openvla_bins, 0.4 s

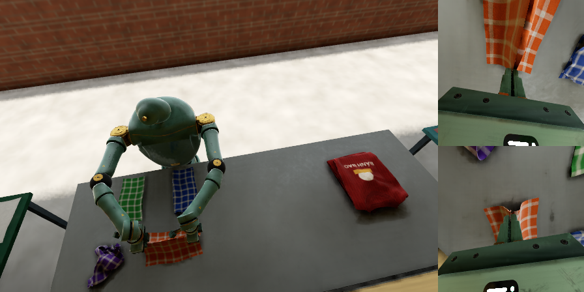R -355 470 1019, 3 63 78, -16 -77 62, 3. L -117 433 1033, 4 62 78, -16 -77 62, 3. Base. Camera 1955, -4 -62 -78

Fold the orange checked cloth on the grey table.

125 95 99 127 123 124 0 124 92 102 127 124 123 1 128 128 128
